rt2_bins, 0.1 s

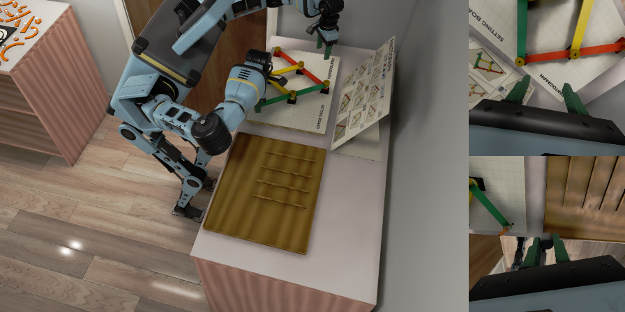R 413 -109 191, 0 -1 -100, 31 -95 1, 24. L 591 278 172, 0 0 -100, -54 84 0, 65. Base. Camera 652 -1076 1239, -20 56 -80, 96 28 -4

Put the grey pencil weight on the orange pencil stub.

0 123 145 128 130 127 132 213 128 128 128 128 128 128 105 128 128 128
